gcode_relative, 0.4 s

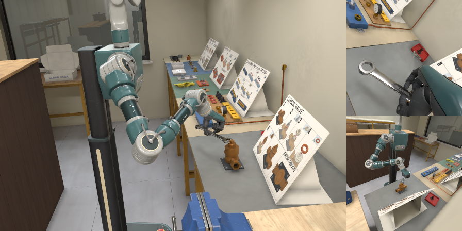R 436 -44 100, -3 -2 -100, 77 63 -4, 6, tips 18 31 107, 18 61 108, 6 44 65, -10 42 58, -22 41 52. Base. Camera 434 -1358 684, -12 93 -34, 99 11 -6

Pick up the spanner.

G91 G1 X2.1 Y-2.3 Z-12.5 A-3.2 B-4.6 C0.1 S0.0
